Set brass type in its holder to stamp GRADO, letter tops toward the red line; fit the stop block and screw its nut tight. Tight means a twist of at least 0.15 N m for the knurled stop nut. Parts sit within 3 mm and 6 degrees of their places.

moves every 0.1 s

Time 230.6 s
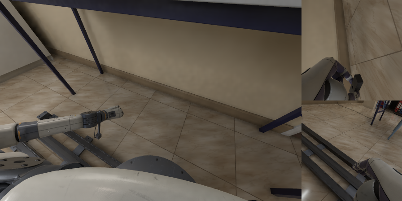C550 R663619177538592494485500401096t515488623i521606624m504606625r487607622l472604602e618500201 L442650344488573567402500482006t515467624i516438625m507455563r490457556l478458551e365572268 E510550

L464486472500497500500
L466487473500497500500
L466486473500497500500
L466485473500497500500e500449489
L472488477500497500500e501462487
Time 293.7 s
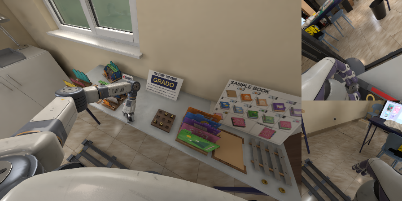C550 R663619177538592494485500401096t515488623i521606624m504606625r487607622l472604602e618500201 L461658346500600499531501595019t515470624i524437625m506436625r490457556l478459551e417583319 E510550

L502499499500501500500
hold
Lt498494498i499502499m500503499
Lt500499500i500501500m500501500
L502499499500499500500t500502500i500498500m500498500
L502497499500500500500t500503500i500496500m500496500
L501496499500498500500t499503500
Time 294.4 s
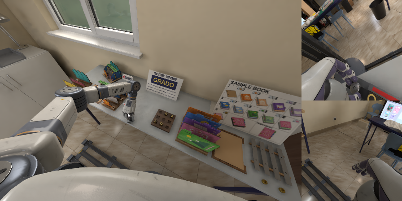C550 R663619177538592494485500401096t515488623i521606624m504606625r487607622l472604602e618500201 L461657346500600500531500595024t516473624i524434625m506433625r490457556l478459551e417583319 E510550

L500497500500488500500
L500499500500475500500i500498500r500500503l500500502
L500500500500461500500t500501500r500501504l500501503e481501491
L499501500500452500500r500502507l501502506
L499500500500449500500
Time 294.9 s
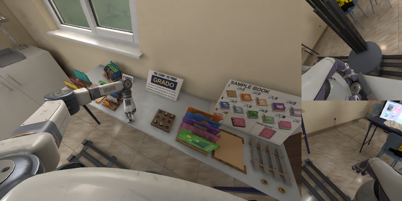C550 R663619177538592494485500401096t515488623i521606624m504606625r487607622l472604602e618500201 L461657346499600500468500595028t515475624i524432625m506431625r490459561l479460556e409584315 E510550

L500500500500449500500i500499500r500500504l500500503
L500500500500448500500r500500502l500500502e462499474
L500499500500448499500r500500502l500500502
L500499500501448499500
L499500500501450500500r500501501
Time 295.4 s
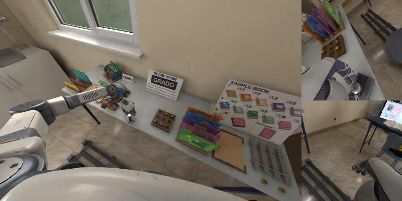C550 R663619177538592494485500401096t515488623i521606624m504606625r487607622l472604602e618500201 L461657346499600499404499527028t515475624i524431625m506431625r490459565l479460559e389584301 E510550

L500500499501454499500r500501501e473489476
L500500500501456499500
L500500500500460500500
L501500499500465500500e489499486
L502500498501467499500e493511483
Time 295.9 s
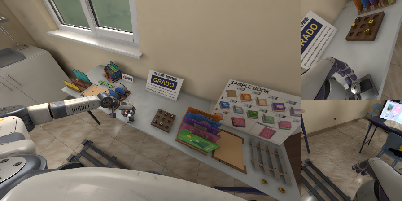C550 R663619177538592494485500401096t515488623i521606624m504606625r487607622l472604602e618500201 L461657346499600499411499454028t515475624i524431625m506431625r490460566l479460559e379579291 E510550

L501500499501465500500e496523478
L501500500500463500500e502534476
L501500500500460500500e509542476
L500500500500454501500
L499500501501450501500
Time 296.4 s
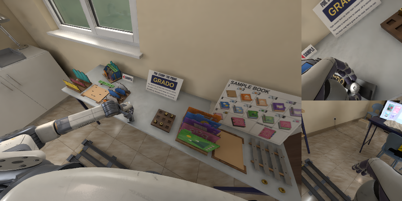C550 R663619177538592494485500401096t515488623i521606624m504606625r487607622l472604602e618500201 L461657346500600499468499405028t515475624i524431625m506431625r490460566l479460559e381597280 E510550

L500500501501448501500
L500501500500448501500
L500501500500448501500
L501501500499450501500
L501501499499459501500
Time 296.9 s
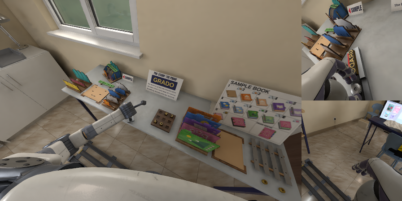C550 R663619177538592494485500401096t515488623i521606624m504606625r487607622l472604602e618500201 L461657346501600500559499419028t515475624i524431625m506431625r490460566l479460559e404618280 E510550

L501501499499470502500
L501502499499484502500
L501503499499495501500t500496500i500504500m500505500
L500502500499501500500
L500501500500503500500t500496500m500505500
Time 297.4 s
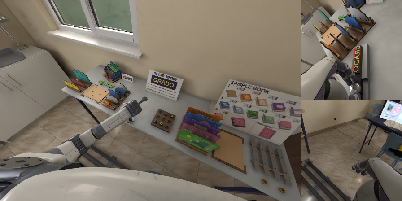C550 R663619177538592494485500401096t515488623i521606624m504606625r487607622l472604602e618500201 L461658346500600500573500432023t515473624i524434625m506436625r490460566l479460559e413623281 E510550

L500500500500504500500t500501500i500504500m500504500
L500500500500506500500
L500501500500513500500t500498499i500499500m500501499e484492500
L500501499500523500500t500492499i499500500m500502499r500499499
L500500500500536500500t500489498i499502499m500504498r500500497l500500497
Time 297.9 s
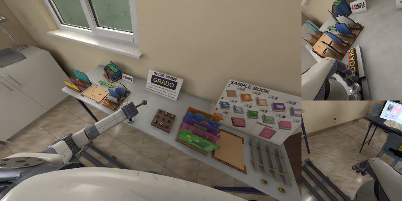C550 R663619177538592494485500401096t515488623i521606624m504606625r487607622l472604602e618500201 L461658346500600500551500414020t516472624i523436625m506437625r490460565l479460559e406619280 E510550

L500500500500546500500m500505498
L500500500500550499500t500490497i500503499m500506498r500500497l501500497
L500500500500551499500r500500497l501499498e456458498
L500500500500550499500t500489497i500504499m500506498r500500497l501499498
L500500500499550499500r500500497l500500498
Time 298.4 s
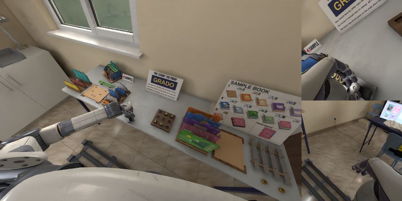C550 R663619177538592494485500401096t515488623i521606624m504606625r487607622l472604602e618500201 L461658346499600499461499408018t516470624i524437625m506437625r490460561l479459555e384601279 E510550

L500499500499546499500r500500497l500500498
L501499500500542499500e488462519
L500500500500539498500t499490497r500499498l500499498e494461525
L499500501500536499500e500472522
L499499501500533499500t499491498i499503500l500499498
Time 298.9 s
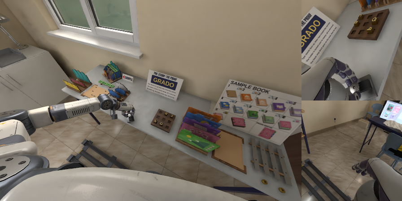C550 R663619177538592494485500401096t515488623i521606624m504606625r487607622l472604602e618500201 L461658346499600500409499459018t516470624i524437625m506437625r491459557l479459552e379582289 E510550

L500500501500535499500t499490497i499503499r499499499
L500500501500539500500i499504499
L500499500499542500500r499499499
L501500500499547500500t498491498r500499499
L501500500499551500500e532507529
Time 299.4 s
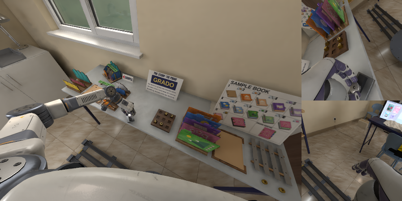C550 R663619177538592494485500401096t515488623i521606624m504606625r487607622l472604602e618500201 L461658346500600500406500535018t516470624i523437625m506437625r490458556l478458551e387585298 E510550

L501499500499551500500
L501500500499551500500
L501500500499551500500e538500527
L500500500500550501500
L500499500500540501500
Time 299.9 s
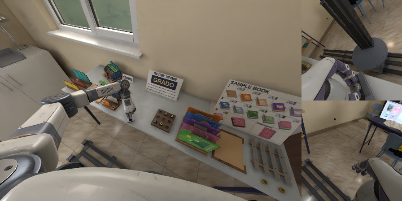C550 R663619177538592494485500401096t515488623i521606624m504606625r487607622l472604602e618500201 L461658346501600500472500596018t516470624i523436625m506437625r490458556l478458551e406586312 E510550

L501499500499529501500
L500500500499516501500
L500500500500506501500
hold
hold
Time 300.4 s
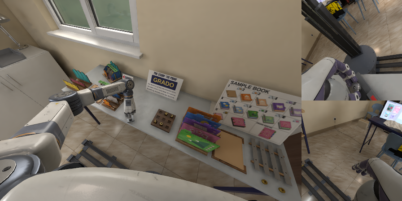C550 R663619177538592494485500401096t515488623i521606624m504606625r487607622l472604602e618500201 L461658346500600500491500600018t516470624i523436625m506437625r490458556l478458551e411586315 E510550

Lt498495499i500502499m500503499
Lt500499500i500500501m500501500
L500498500t500502500i500498500m500498500
L500497500500499500500t500504500i500496500m500496500
L500497500500489500500
L500499500500476500500m500496500r500500501l500500501
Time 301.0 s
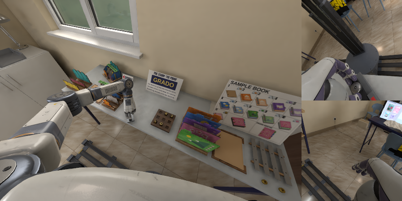C550 R663619177538592494485500401096t515488623i521606624m504606625r487607622l472604602e618500201 L461657346500600500480500598026t516474624i524432625m506433626r490458556l478458551e410586315 E510550

L499501499500462500500t499501500r500500503l500501504e475501486
L499501499500451500500t499501500r500501504l500501503
L499500500500446500500r500502507l501502505
L500499500500446499500r500501505l500501503e460497469
L500499499501445499500r500501504l500500503
